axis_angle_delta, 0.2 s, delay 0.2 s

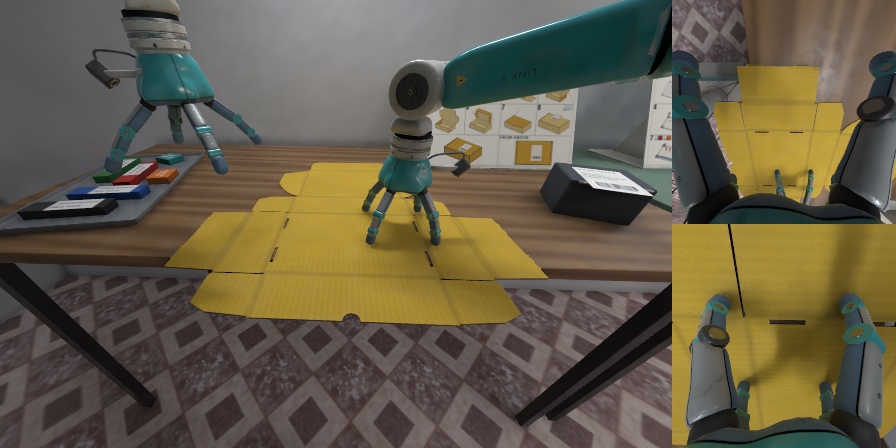R 529 -98 791, 1 1 -100, -71 70 0, 126, tips 0 -75 122, 76 0 121, 0 76 122, -74 0 123. L 497 218 917, 0 0 -100, 71 71 0, 126, tips 0 95 108, 95 0 108, 0 -95 108, -95 0 108. Base. Head 2 34. Camera 163 3 1030, 83 3 -56, 3 -100 0

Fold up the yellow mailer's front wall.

right position: -1.7 0.1 -1.3; rotation: -0.01 0.14 0.99 3.5; gripper: 12.3; thumb: 0.0 0.1 0.1; index: -0.2 0.0 0.1; middle: 0.0 -0.2 0.1; ring: 0.0 0.0 0.0
left position: 0.2 0.0 -0.1; rotation: 0.14 0.98 0.13 0.1; thumb: 0.0 0.0 -0.1; index: 0.0 0.0 0.0; middle: 0.0 0.0 0.0; ring: 0.0 0.0 0.0
base: 0.0 0.0 0.0
